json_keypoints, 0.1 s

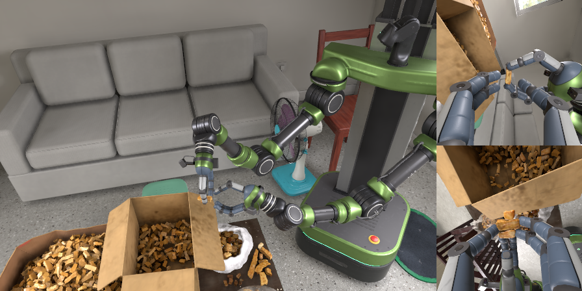R 716 -371 303, 28 19 -94, -84 -44 -33, 28, tips 0 -25 145, 12 24 146, -12 16 146. L 703 -330 302, 48 -87 -9, -26 -24 94, 29, tips 0 24 145, 12 -22 146, -12 -22 146. Camera 1285 126 1078, -63 -48 -60, -58 81 -5
{"right": {"points": [682.7, -393.9, 415.7, 735.8, -360.5, 310.7, 696.0, -381.3, 294.7], "thumb": [0.0, -25.1, 145.1], "index": [11.5, 23.6, 146.0], "middle": [-11.5, 15.8, 146.2]}, "left": {"points": [645.1, -225.1, 312.9, 696.8, -335.5, 324.7, 709.3, -323.7, 278.8], "thumb": [0.0, 23.6, 145.4], "index": [11.5, -22.5, 146.4], "middle": [-11.5, -22.5, 146.4]}}

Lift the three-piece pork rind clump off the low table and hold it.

{"right": {"points": [683.0, -394.0, 416.1, 729.4, -363.5, 308.5, 702.0, -377.6, 297.6], "thumb": [0.0, -21.8, 144.6], "index": [11.5, 19.1, 144.6], "middle": [-11.5, 13.7, 145.8]}, "left": {"points": [645.1, -225.2, 313.0, 696.7, -335.7, 325.0, 709.3, -323.8, 278.7], "thumb": [0.0, 24.0, 145.7], "index": [11.5, -22.7, 146.7], "middle": [-11.5, -22.7, 146.7]}}
